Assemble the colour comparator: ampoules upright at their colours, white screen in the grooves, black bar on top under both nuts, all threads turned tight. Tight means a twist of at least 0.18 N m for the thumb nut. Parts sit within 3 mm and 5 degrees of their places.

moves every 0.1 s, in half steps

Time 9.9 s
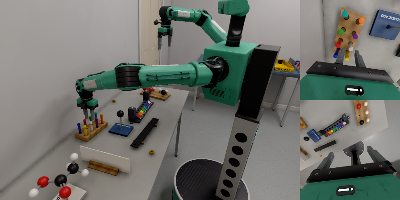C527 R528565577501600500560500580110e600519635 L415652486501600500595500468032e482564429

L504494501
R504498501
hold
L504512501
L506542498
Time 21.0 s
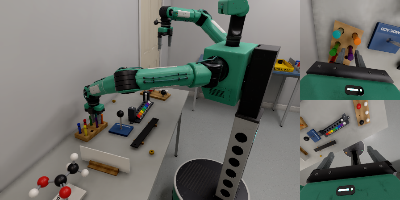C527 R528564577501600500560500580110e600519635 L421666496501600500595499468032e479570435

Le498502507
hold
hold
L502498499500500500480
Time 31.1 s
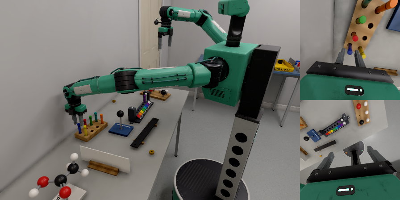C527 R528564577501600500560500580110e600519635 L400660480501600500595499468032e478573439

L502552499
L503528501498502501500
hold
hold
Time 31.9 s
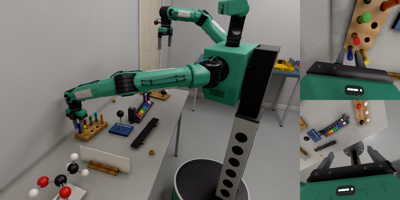C527 R528564577501600500560500580110e600519635 L399666480501600499595499468032e478576442

L503496501
hold
hold
L504480501
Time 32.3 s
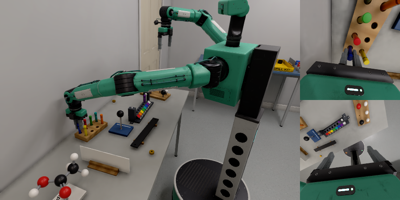C527 R528564577501600500560500580110e600519635 L399666480501600499595499468016e478577442

L504450501e502474495
L504414501e504460488
L507384502e505452484
L522382516e508448480
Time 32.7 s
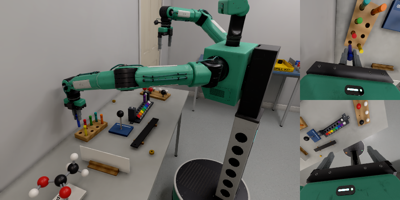C527 R528564577501600500560500580110e600518635 L400646481500600500595500468016e479568437

L545402539e509454482
L568432563e509466484
L586464583e504480494
L594486590e500482506
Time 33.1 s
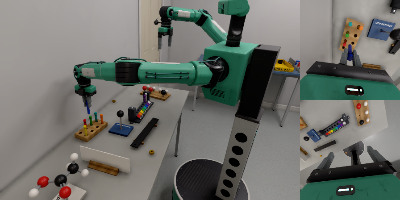C527 R528564577501600500560500580110e600519635 L415635496500600499595500468016e481560433

L597496591
L598498593
L598498593e491488535
L598498593
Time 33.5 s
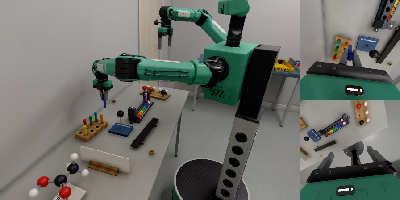C527 R528564577501600500560500580110e600519635 L433635513500600499595499468016e480557436

L598498593
L598498593500500500500e487490560
L596498594e487486568
L595498592e490486569
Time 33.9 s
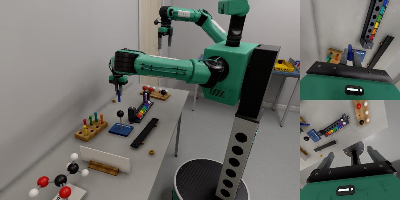C527 R528564577501600500560500580110e600519635 L455635536500600499595499468016e478554447

L597498591e491490579
L597496591e494492580
L597498591e497492590
L597500591e501494595
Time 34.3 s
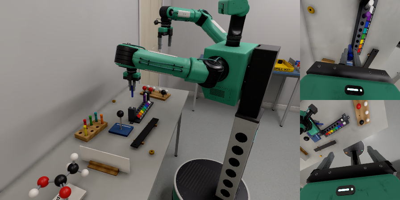C527 R528564577501600500560500580110e600519635 L476635555501600499595499468016e477551464

L594500590e507496599
L582516578e508506590
L559546556
L534566533503498501500
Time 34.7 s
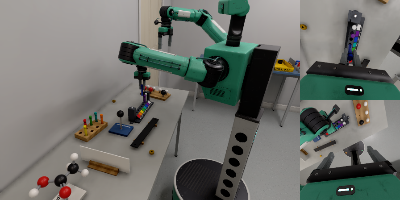C527 R528564578501600499560500580110e600518635 L491641570501600499595499468016e478552483

L515570512
L504548501
L501522497
L502502499
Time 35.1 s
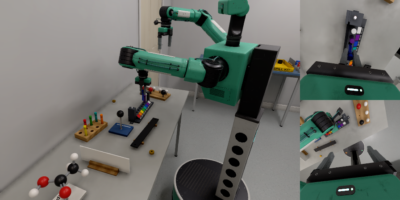C527 R528564577501600500560500580110e600518635 L491650571500600500595500469016e477559486

hold
hold
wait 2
L499498498
hold
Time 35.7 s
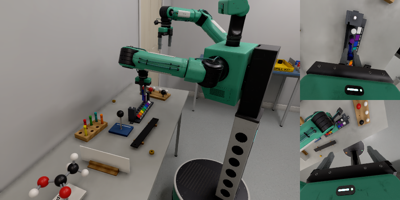C527 R528564577501600499560500580110e600518635 L491650571500600500595500468016e477559486

L501500497
hold
hold
L503512497e501506510
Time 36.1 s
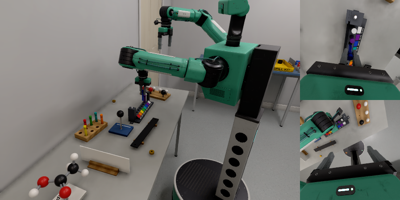C527 R528564577501600500560500580110e600518635 L491651571500600500595500468016e477559486

L502526495497500499500e501510508
L503530497
L502526499500500500500
L502522499
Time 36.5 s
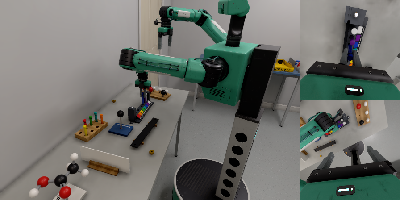C527 R528564577501600499560500580110e600519635 L491657570501600499595499468016e477561488

L504524499
L502530499
L502534499
L502522499
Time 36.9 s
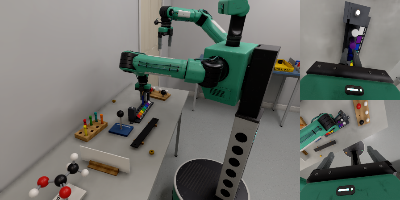C527 R528564577501600500560500580110e600519635 L491662570501600499595499468016e477566489

hold
hold
hold
L502498499
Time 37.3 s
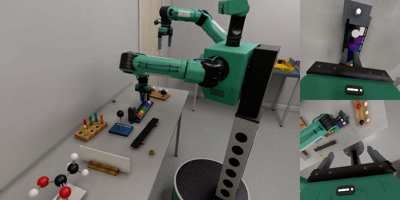C527 R528564577501600500560500580110e600519635 L491664570501600499595499468016e477566489

L502498499500500500516
hold
L502498499
hold
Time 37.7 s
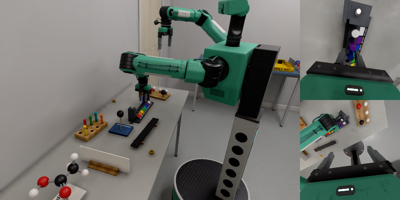C527 R528564577501600499560500580110e600519635 L491664570501600499595499468032e477566489

L502494499
L499470498
L496442495e499466485
L479432482e497464473
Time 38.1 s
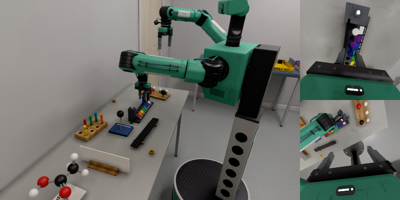C527 R528564577501600499560500580110e600519635 L491658570501600499595499468032e477563487

L459442466e494472451
L431466446e491490437
L410488429e491500425
L401498422e493506424
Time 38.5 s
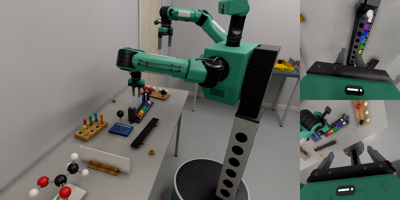C527 R528564577501600499560500580110e600519635 L477651559501600499595499468032e476559474

L401500422e496506434
L404500425
L403500426
L403500426
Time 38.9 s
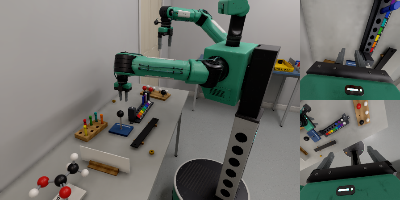C527 R528564577501600500560500580110e600519635 L455651543501600499595499468032e475561459

L402500424e503512459
L402500424501500502500e503512465
L403500426e502510476
L404500425500500500500
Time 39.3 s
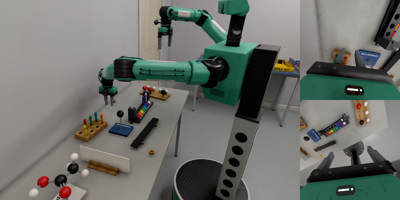C527 R528564577501600500560500580110e600518635 L434652526501600500595499468032e476563450

L408500428
L427500443
L448502459
L474498479
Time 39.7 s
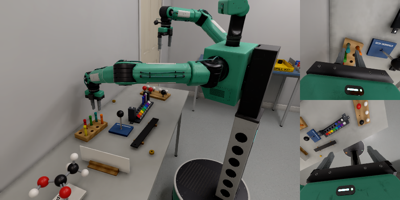C527 R528564577501600500560500580110e600518635 L417652514501600500595499468032e476567448

hold
hold
hold
hold
L502498499
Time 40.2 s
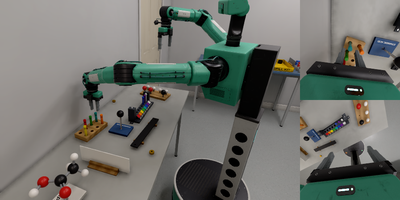C527 R528564577501600500560500580110e600518635 L416652513501600500595499468032e476567448

L504514499e499502511
L504544499
L503560497
L503560497
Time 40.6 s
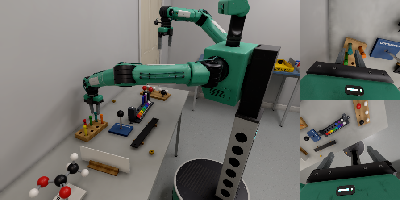C527 R528564577501600500560500580110e600519635 L416660512501600500595499468032e476570450

L503540501
hold
L503498501
L504496499
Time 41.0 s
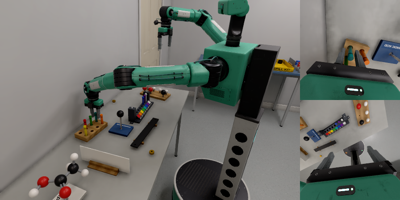C527 R528564577501600500560500580110e600519635 L416666512501600500595499468032e476573451

hold
hold
L503498501502500499480
hold
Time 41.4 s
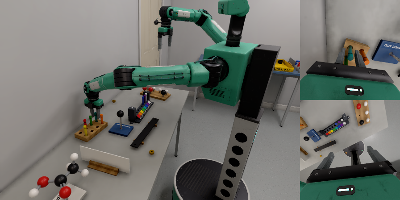C527 R528564577501600500560500580110e600519635 L416666512501600500595499468026e476573451

hold
hold
L504492499
L504468499
